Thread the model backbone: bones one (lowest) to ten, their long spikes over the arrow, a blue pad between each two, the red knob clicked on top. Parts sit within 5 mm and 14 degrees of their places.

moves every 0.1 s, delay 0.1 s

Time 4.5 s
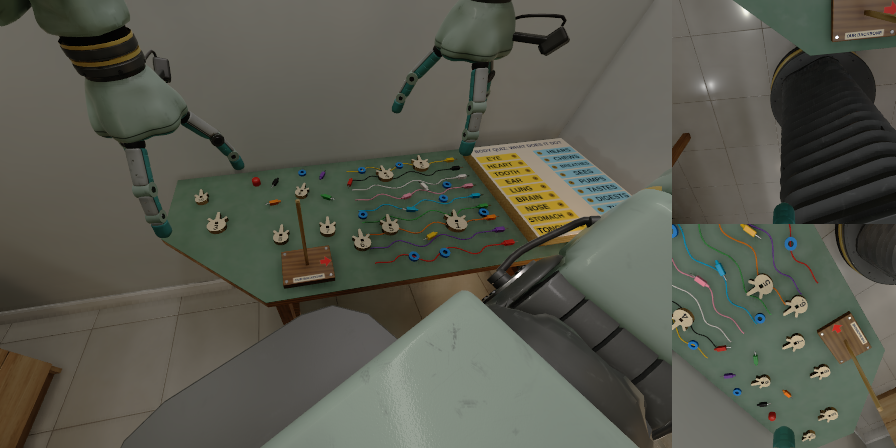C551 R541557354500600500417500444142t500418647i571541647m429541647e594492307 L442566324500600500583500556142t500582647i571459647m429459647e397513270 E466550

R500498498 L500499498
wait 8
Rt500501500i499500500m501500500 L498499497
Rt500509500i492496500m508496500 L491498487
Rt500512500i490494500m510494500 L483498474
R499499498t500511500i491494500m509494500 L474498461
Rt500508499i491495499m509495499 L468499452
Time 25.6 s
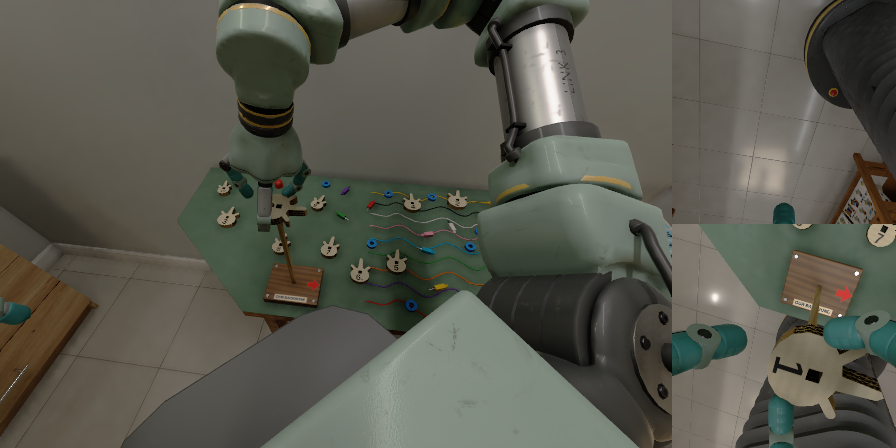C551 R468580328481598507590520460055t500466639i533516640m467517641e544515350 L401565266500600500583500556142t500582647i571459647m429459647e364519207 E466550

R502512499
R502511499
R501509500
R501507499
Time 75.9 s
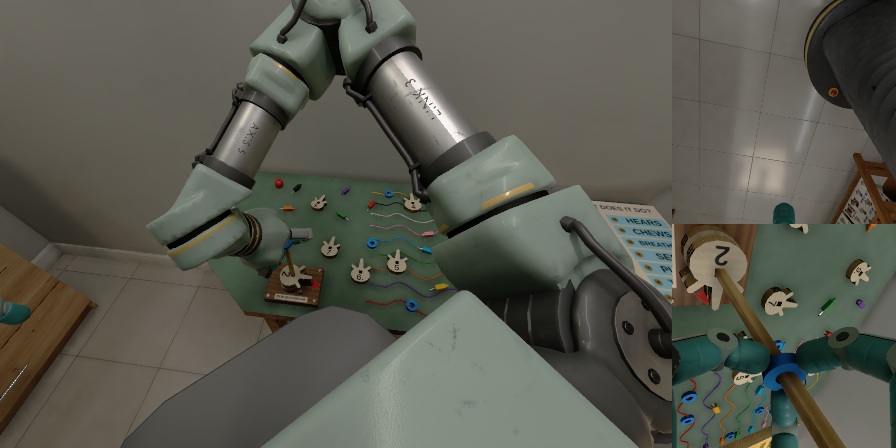C551 R473612329522582553533443575021t500482632i516508632m483510633e497525343 L401565266500600500583500556142t500582647i571459647m429459647e365519208 E466550

R502562499500500500500
R502548499
R501529499t500501499i496500498m505499498
R501512499t500499499i499501499m502501499
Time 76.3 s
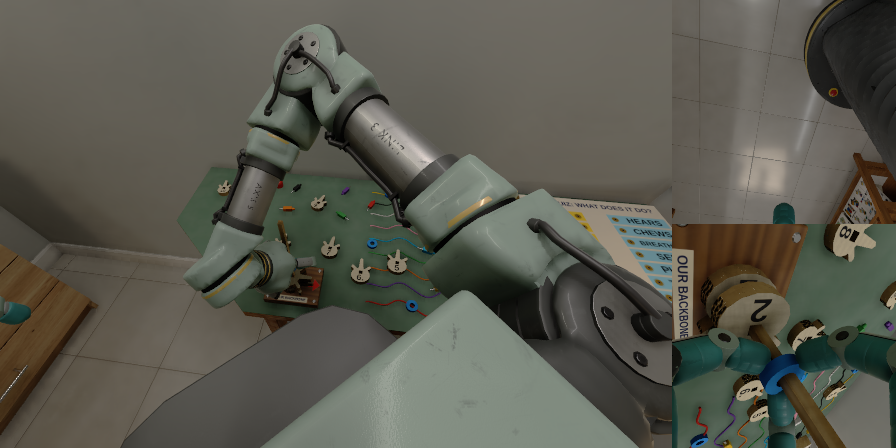C551 R474631328523582553532443575019t500482632i516507632m483508632e491540343 L401565265500600500583500556142t500582647i571459647m429459647e365518207 E466550

Rt500494500i503504500m497503500
R501500499t500491501i506505501m494505501
Ri506505501m494504501
hold
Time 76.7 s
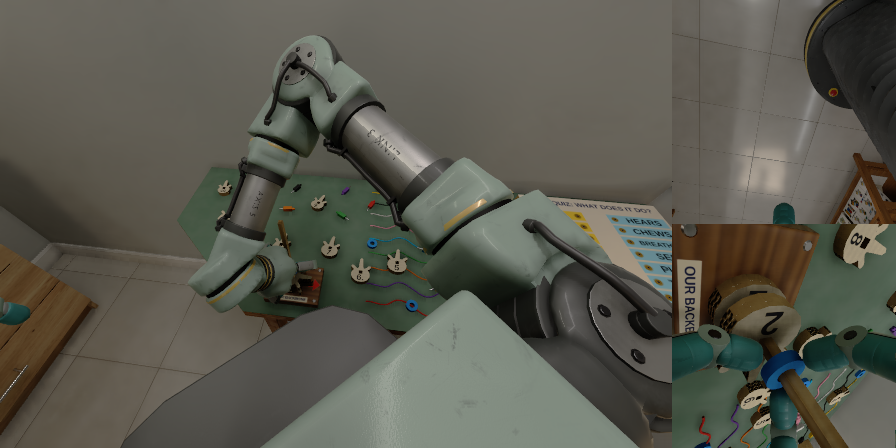C551 R473632328523582553533443575030t500476632i520511632m480512632e491541344 L401565265500600500583500556142t500582647i571459647m429459647e364518207 E466550

Rm498501500
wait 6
R502499501
hold
hold
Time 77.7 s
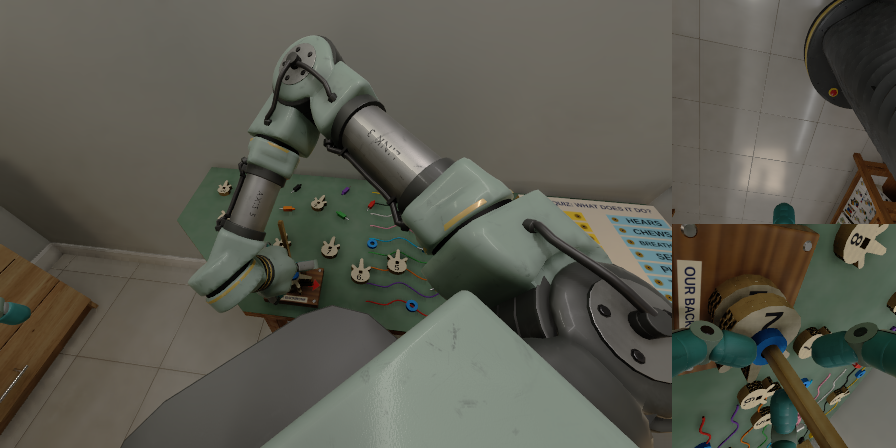C551 R473632328523582552533443575037t500473633i523513633m477513633e491541344 L401565266500600500583500556142t500582647i571459647m429459647e365518207 E466550

hold
R496490488
R491481476498500501500
R486467465492500504500
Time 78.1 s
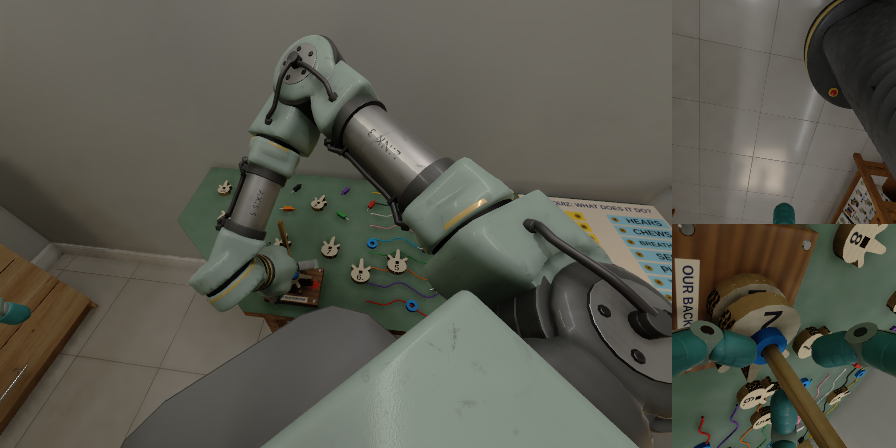C551 R473630326523582552533443575037t500473633i523514633m477513633e489539342 L401565265500600500583500556142t500582647i571459647m429459647e364518207 E466550

R486458463486500506500
R488448468483500507500e525477511
R491442476482500508500
R496438487481500508500
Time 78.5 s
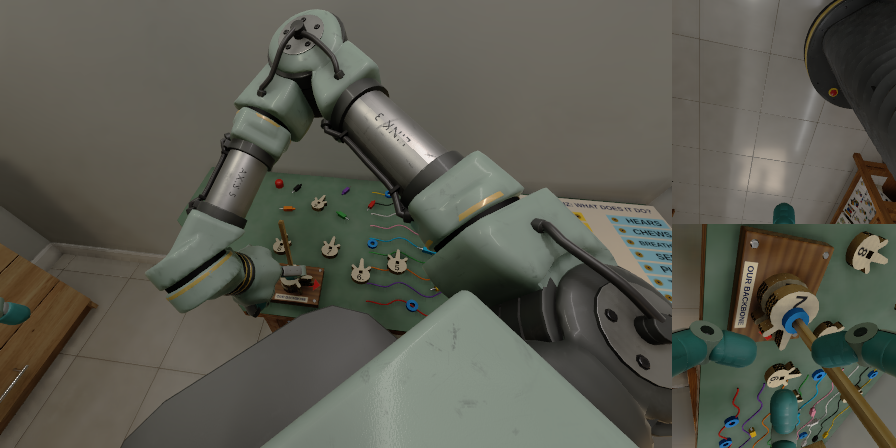C551 R467615314516591538536458584037t500473633i523514633m477513633e496531344 L402565266500600500583500556142t500582647i571459647m429459647e365518208 E466550

R500435497481500508500
R503434503481500508500
R503435505481500508500
R502442502483500507500
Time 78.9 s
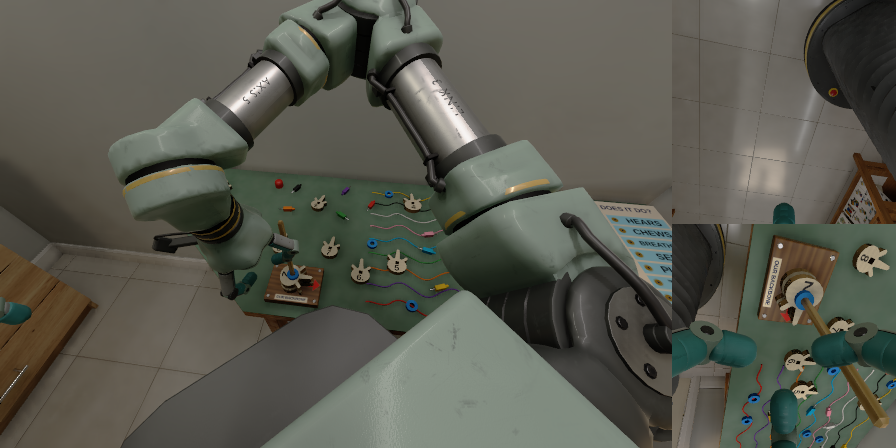C551 R466592312506599516539483590037t500473633i523514633m477513633e516522349 L401565266500600500583500556142t500582647i571459647m429459647e364519207 E466550

R501453499486500506500
R500471497
R500487498
R500496499499500500500
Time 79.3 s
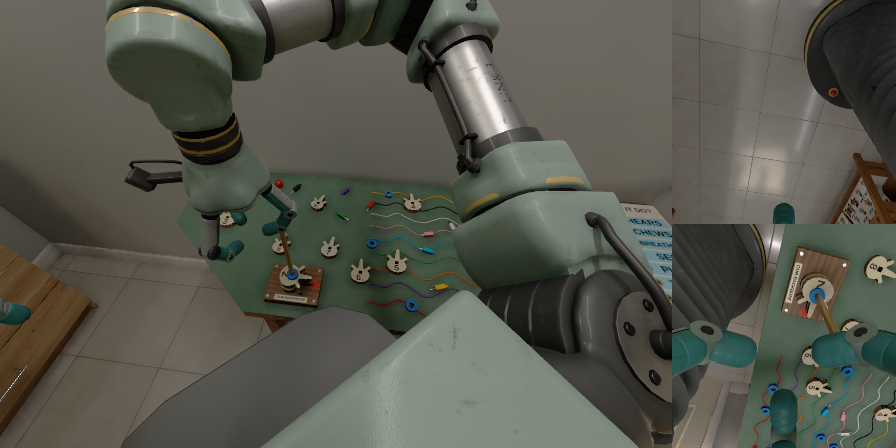C551 R466577311500600501539500592037t500473633i523514633m477513633e524519350 L401565265500600500583500556142t500582647i571459647m429459647e364519207 E466550

hold
hold
B501501499
B504507490
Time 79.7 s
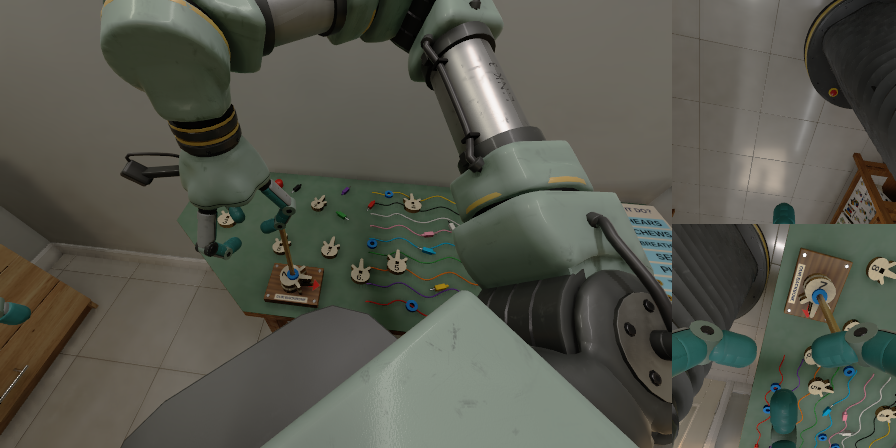C551 R466577311500600500540500592037t500473633i523514633m477513633e524519350 L401565265500600500583500556142t500582647i571459647m429459647e364519207 E466550

B511517474
B519529456
B526538443
B529544436
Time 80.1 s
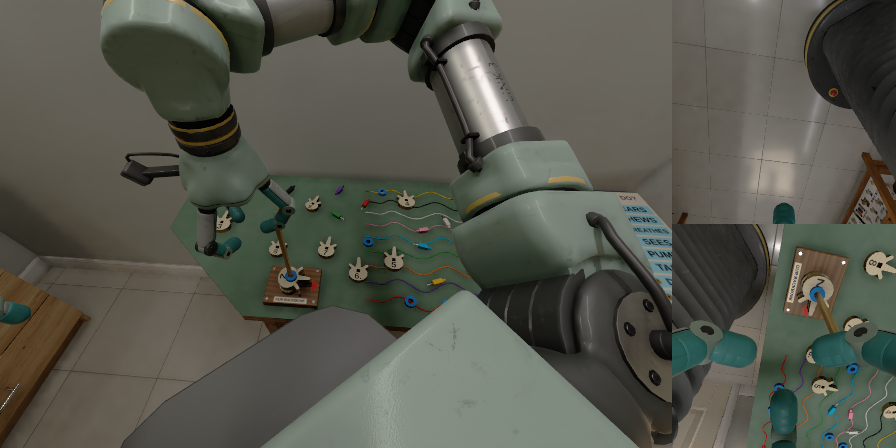C551 R465577311499600500540500592037t500473633i523514633m477513633e521519351 L401565266499600500583500556142t500582647i571459647m429459647e362519208 E466550

B530544436
B527540441
B521531452
B514520468
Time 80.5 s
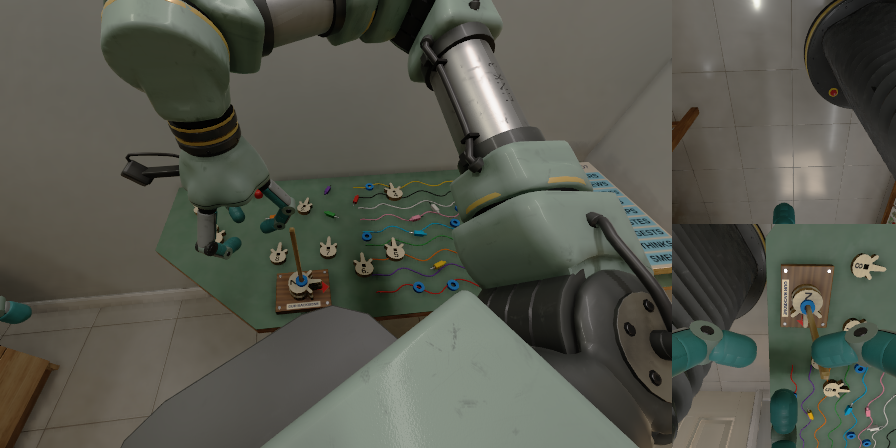C551 R466577311500600500540500592037t500473633i523514633m477513633e527519350 L402566266501600500583499556142t500582647i571459647m429459647e364518210 E466550

hold
hold
hold
hold
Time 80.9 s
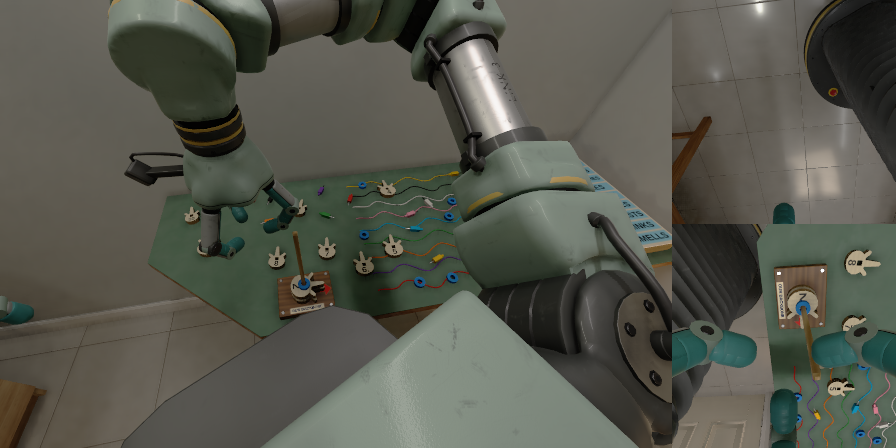C551 R467577311500600500540500592037t500473633i523514633m477513633e525519350 L402565265500600500583500556142t500582647i571459647m429459647e365518207 E466550

hold
hold
hold
hold
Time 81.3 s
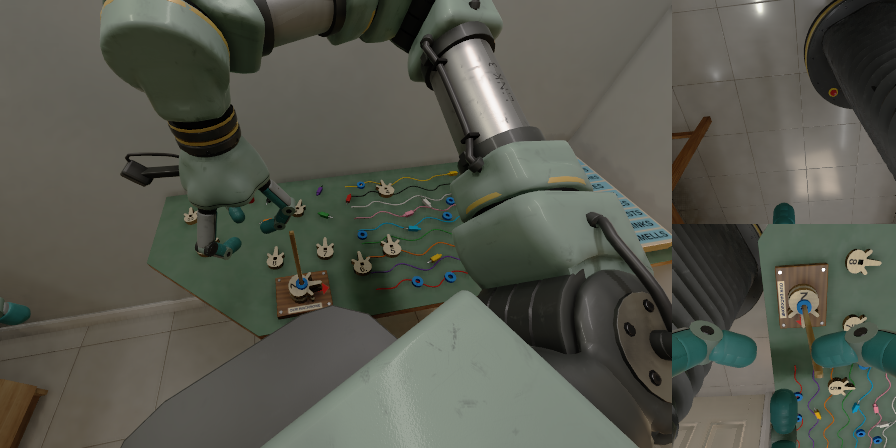C551 R466577311500600500540500592037t500473633i523514633m477513633e524519350 L401565266500600500583500556142t500582647i571459647m429459647e365519207 E466550

hold
R493509506500496500500t500496500i504502500m496502500
R482521513500492500500t500492504i511506508m489506508
R471534521500487500500t500487511i513507512m487507512
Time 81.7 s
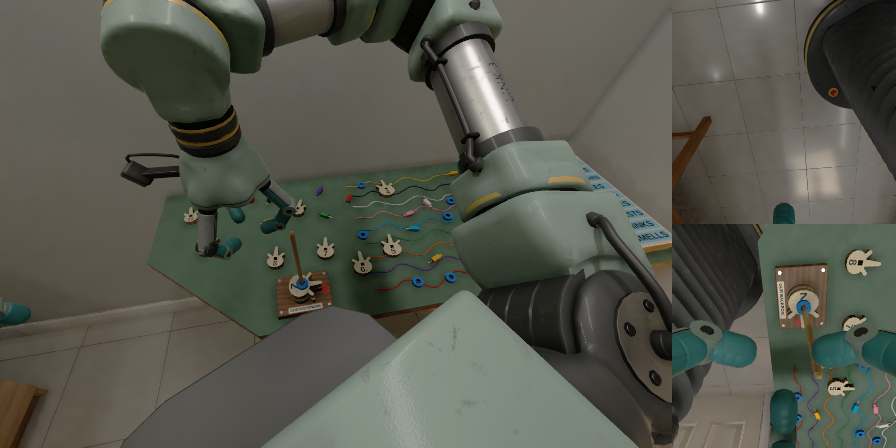C551 R464579312500600500537500593041t500471633i525514633m475514633e522521351 L401565265500600500583500556142t500582647i571459647m429459647e364519207 E466550

R466540525500485500500t500488512i510506511m490506511
R463543527500483501500i505503506m495503506
R463543527501482501500t500496503i502501502
R463543527501482501500t500498501
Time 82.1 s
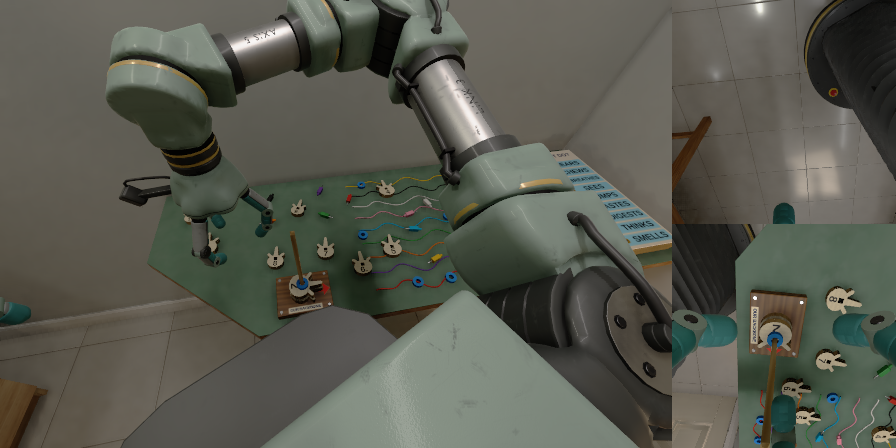C551 R452594321501600499519501598069t500458646i537522645m463521645e514529351 L401565266500600500583500556142t500582647i571459647m429459647e365519207 E466550

R462543527501482501500t500500499
R462544527500483501500t500499500
R462544528500483501500 L501499500
R462544528501483501500
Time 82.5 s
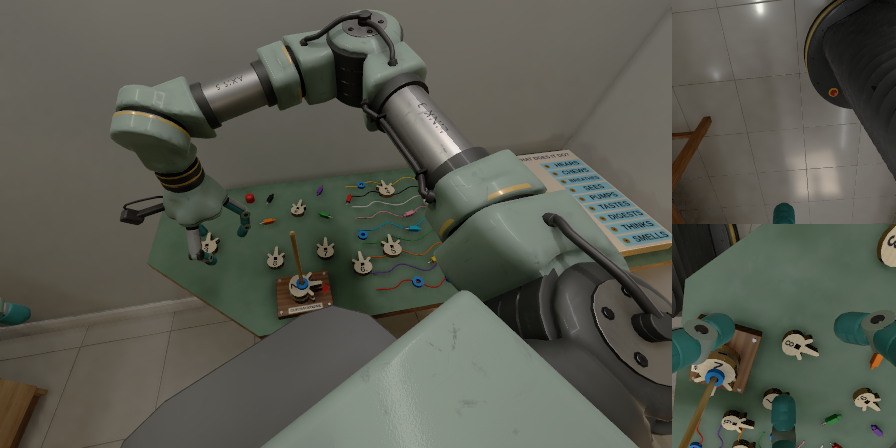C551 R437610331501600499497501600070t500457645i537522646m463521646e503539349 L401565265500600500583500556142t500582647i571459647m429459647e364519207 E466550

R462544527501482501500
R462544527501482501500
R463543526500483501500
R468538524500485501500
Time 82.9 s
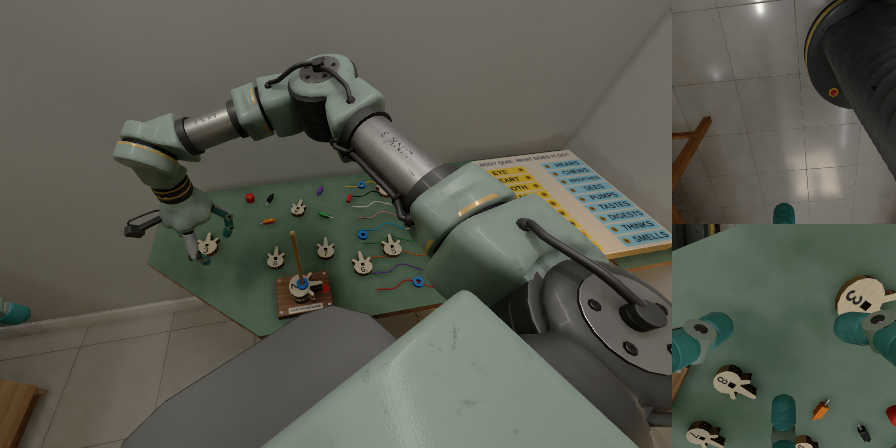C551 R423626341501600499475501597070t500456646i537522646m463521646e489551343 L401565265500600500583500556142t500582647i571459647m429459647e365518207 E466550

R473530519501487501500
R484518512501492501500
hold
hold
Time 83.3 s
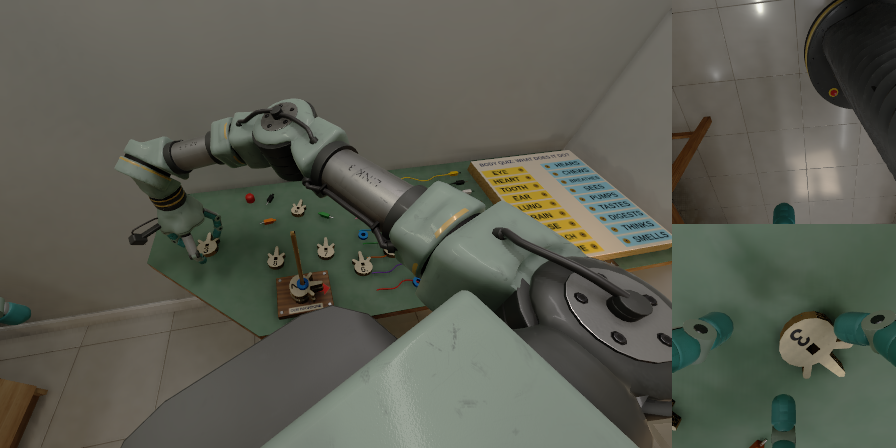C551 R414637348501600499461501592070t500456646i537522646m463521646e481559336 L402565265500600500583500556142t500582647i571459647m429459647e365518207 E466550

hold
hold
hold
hold
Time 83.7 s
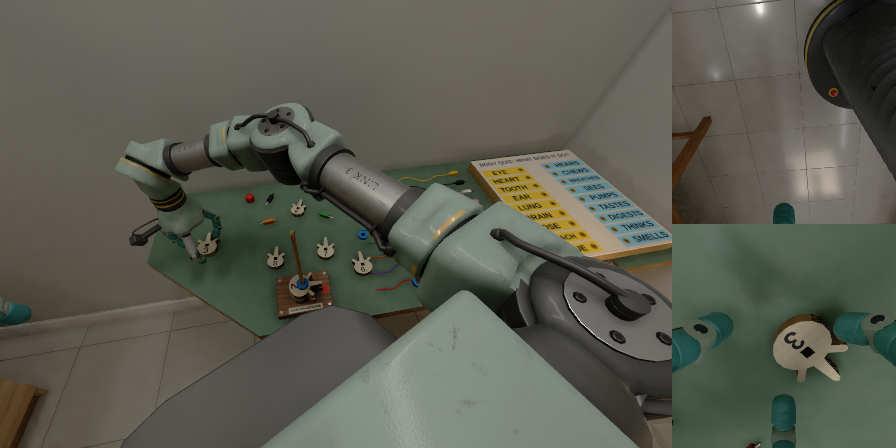C551 R414637348500600500461500592070t500456646i537522646m463521646e481559336 L401565265500600500583500556142t500582647i571459647m429459647e365518207 E466550

R501498499
hold
R501498499
hold
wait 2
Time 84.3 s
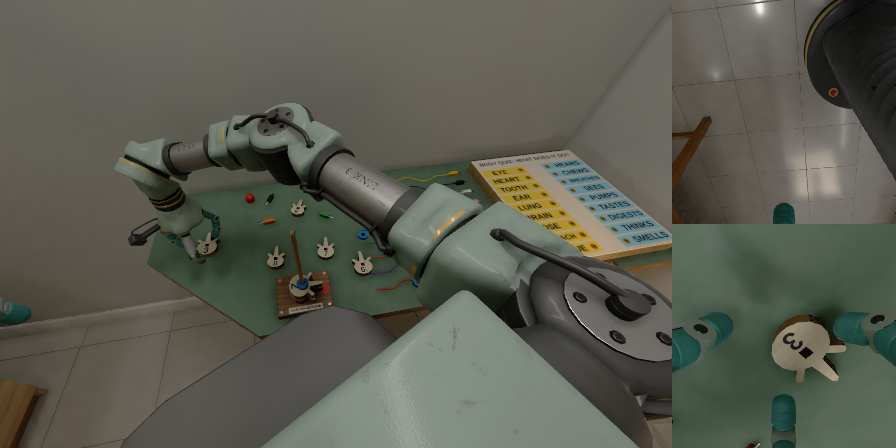C551 R414637348500600500461500592070t500456646i537522646m463521646e481558336 L401565265500600500583500556142t500582647i571459647m429459647e365518207 E466550

R504508500
R506517501500500501500
R506522501
R504520500
R502514499
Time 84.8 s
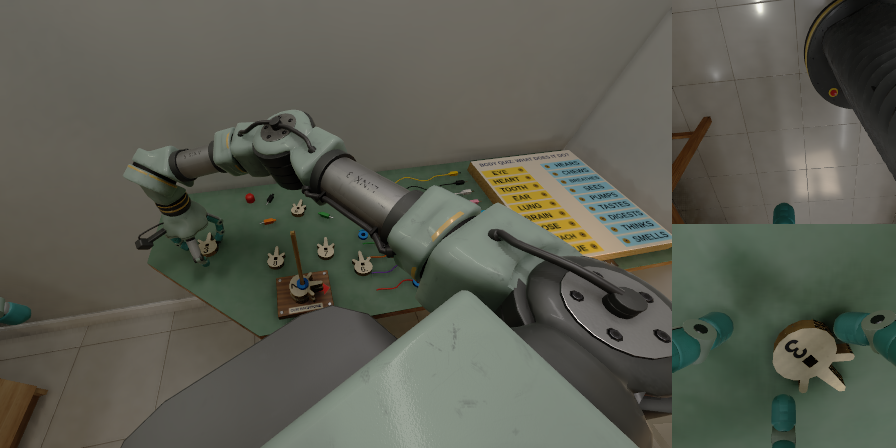C551 R415643348500600500461500592070t500456646i537522646m463521646e482563336 L401565265500600500583500556142t500582647i571459647m429459647e365518207 E466550

R502510499t500504496i496498495m503498495
R502506499t500509492i490494487m510494487
R502504499t500512488i490494488m510495488
R502503499t500508496i498499500m502499500
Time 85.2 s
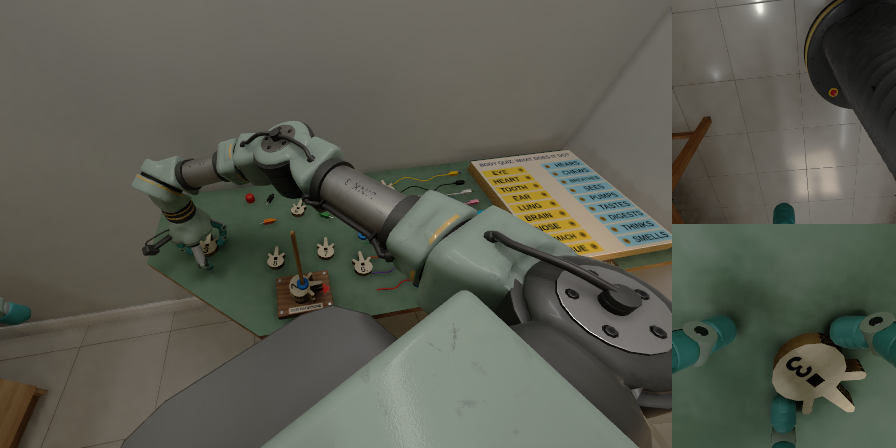C551 R415647348500600500461500592056t500463640i531517638m469517638e481565336 L401565265500600500583500556142t500582647i571459647m429459647e365518207 E466550

Rt500501502i497499504m503500504
Rt500497505
Rt500499500i494498498m506498498
hold
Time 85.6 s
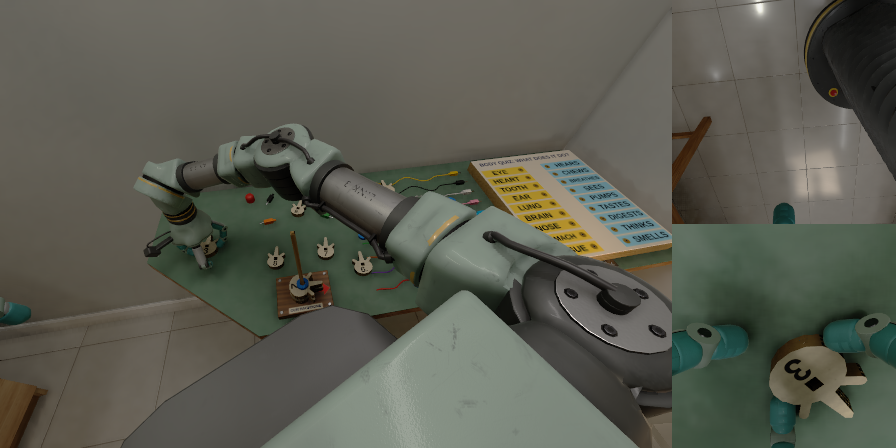C551 R415648348500600500461500592054t500466640i531517640m469517640e481566336 L401565265500600500583500556142t500582647i571459647m429459647e365518207 E466550

hold
hold
hold
hold
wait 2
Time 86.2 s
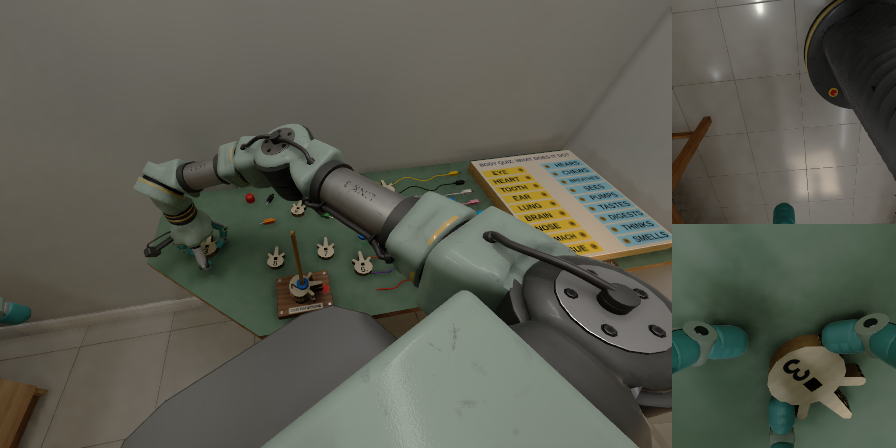C551 R415648348500600500461500592052t500467638i531516639m469516639e481566335 L401565265500600500583500556142t500582647i571459647m429459647e365518207 E466550

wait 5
R503484499500502500500
R504469499500506500500
R506452498500513500500
R508445496500519500500
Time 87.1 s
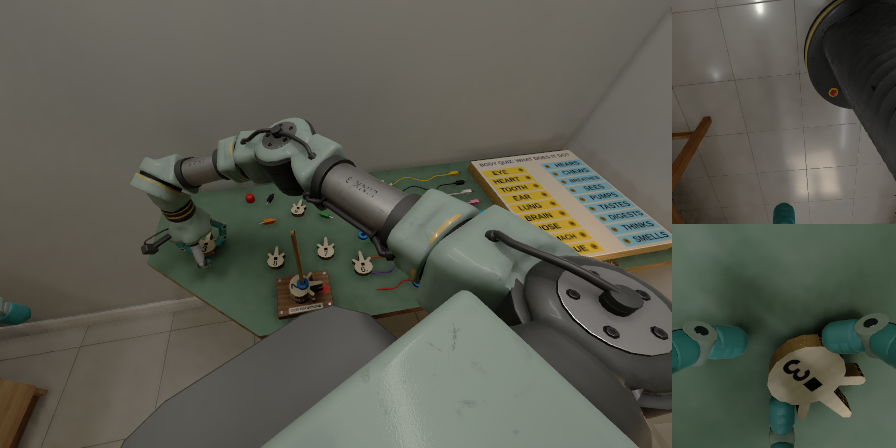C551 R415641348500600500465500594052t500467638i531516639m469516639e483560338 L401565265500600500583500556142t500582647i571459647m429459647e365518207 E466550

R511441495500522500500
R515441493500523500500
R520443492500523500500e519466512
R523445489500523500500e522467511
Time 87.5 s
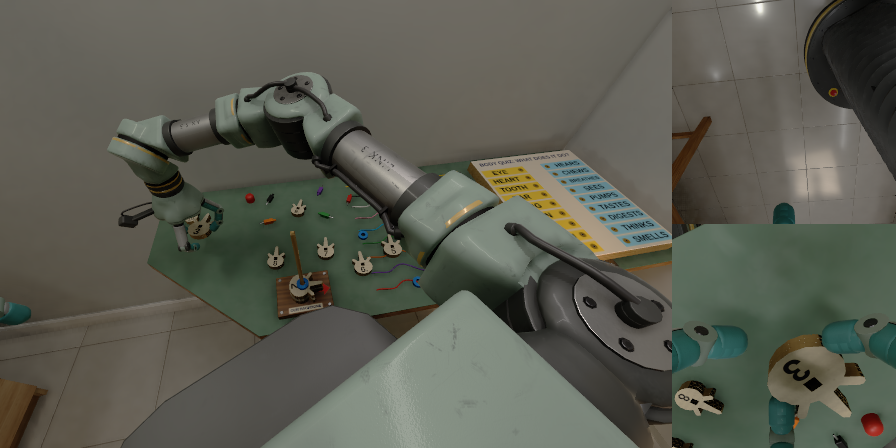C551 R418624347499600500488500599052t500467638i531516639m469516639e488548342 L401565265500600500583500556142t500582647i571459647m429459647e365518207 E466550

R528447488499523499500e525471511
R531450486499523499500e528471510
R536453484500523499500e529471509
R539457482500523500500
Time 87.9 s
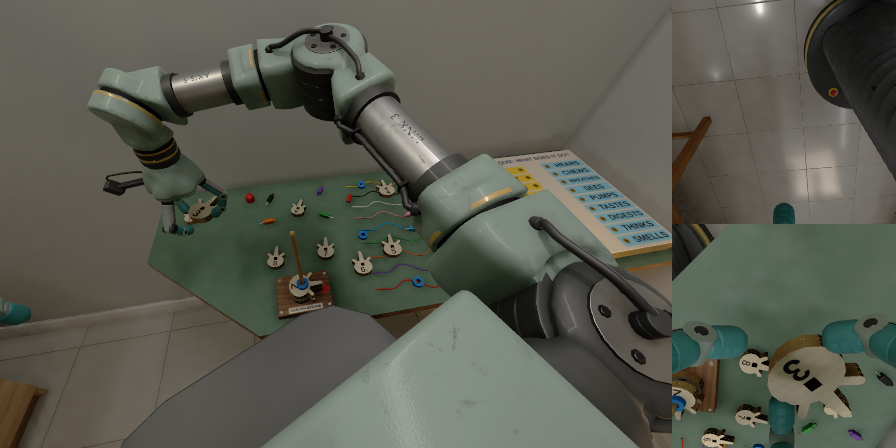C551 R429602342500600500521500598052t500467638i531516639m469516639e501534347 L401565265500600500583500556142t500582647i571459647m429459647e365519207 E466550

R543461480500523500500
R545465480499523500500
R548469479499523499500
R550473478499524499500
